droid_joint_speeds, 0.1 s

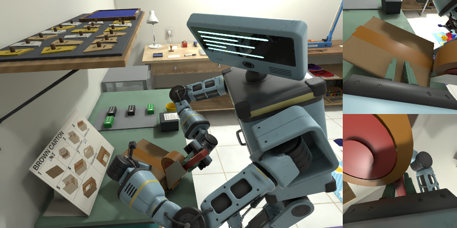R joints 95 13 -120 124 122 62 -103, 323 142 220, 41 88 22, -63 46 -63, 23. L joints 76 27 -55 80 -78 82 -70, 501 51 120, -28 -70 -65, -93 37 -1, 20. Torso joints 448. Base. Camera 325 745 802, 7 -85 -51, -100 -6 -4

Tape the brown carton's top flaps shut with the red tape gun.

[0.03, -0.25, 0.13, 0.20, 0.34, 0.22, -0.30, 1.00, 0.01, 0.00, 0.00, 0.01, 0.00, 0.00, 0.01, 0.82, -0.004, 0.000, 0.000, 0.00]
